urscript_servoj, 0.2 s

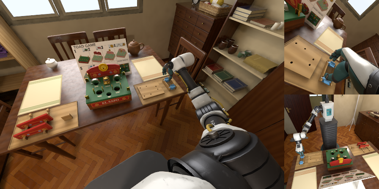R joints 23 45 84 41 -70 5, 527 -525 143, 1 0 -100, 99 -16 1, 53, tips 15 13 124, 24 81 126, 6 81 125, -10 40 66, -21 40 59. Torso joints 347. Base. Head -30 48. Camera 77 -45 684, 55 -33 -77, -50 -87 2
servoj([0.4003, 0.7869, 1.4727, 0.7085, -1.2134, 0.0869])
rq_move(114)
set_thumb([0.015, 0.013, 0.124])
set_index([0.024, 0.081, 0.126])
set_middle([0.006, 0.081, 0.125])
set_ring([-0.010, 0.040, 0.066])
set_little([-0.021, 0.040, 0.059])
set_torso([0.347])
set_base([0.000, 0.000, 0.0000])
set_head([-0.5234, 0.8402])

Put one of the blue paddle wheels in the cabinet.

servoj([0.3282, 0.8634, 1.3902, 0.8203, -1.1000, 0.0113])
rq_move(113)
set_index([0.023, 0.080, 0.125])
set_ring([-0.010, 0.040, 0.065])
set_base([0.000, 0.000, -0.0005])
set_head([-0.5213, 0.8402])
